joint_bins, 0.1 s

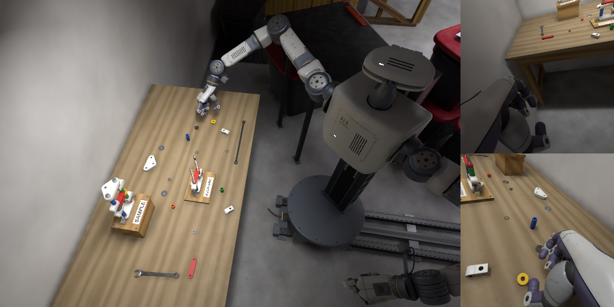R joints 58 109 -86 92 145 -37 -35, 373 -591 62, 5 37 -93, 99 -12 0, 21, tips 17 21 107, 16 72 108, 7 44 75, -10 40 66, -22 39 60. L joints 67 95 -71 119 112 -47 -2, 430 338 139, -11 -33 -94, -92 39 -3, 16, tips 18 -26 107, 17 -68 108, 6 -44 74, -10 -40 66, -21 -39 59. Torso joints 607. Base. Camera 833 285 1157, -30 -47 -83, -81 59 -4

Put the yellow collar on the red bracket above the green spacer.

128 127 126 128 129 129 126 58 128 128 128 128 128 128 128 128 128 128 128 128 128 128 128 128 128 128 128 128 128 128 40 128 128 128 128 128 128 128 128 128 128 128 128 128 128 128 128 128 128 128
